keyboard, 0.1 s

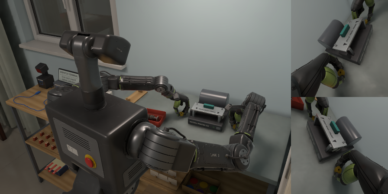R 377 787 1005, 1 100 0, -13 0 99, 17, tips 15 30 124, 24 61 125, 7 63 125, -10 42 56, -22 41 51. L 136 786 1133, 0 100 0, -89 0 -46, 17, tips 15 -30 124, 24 -62 125, 7 -62 125, -10 -42 56, -22 -41 51. Base. Camera 814, -3 51 86, 100 6 0

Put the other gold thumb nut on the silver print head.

R> r20 s1 x14 L> d1 r19 x15
